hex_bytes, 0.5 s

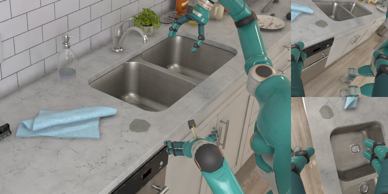R 185 777 1683, -46 87 -21, -69 -20 70, 94, tips 0 -58 146, 12 54 147, -12 54 147. L 186 872 1180, -7 44 90, 95 -25 20, 126, tips 0 75 145, 12 -74 147, -12 -74 147. Camera 1971, 3 52 85, 100 -5 0

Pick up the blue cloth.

BC798BC3D79A7799F552880082B7FC8007C37FE8007C37FE800800800800800800000800800800800800800800800800
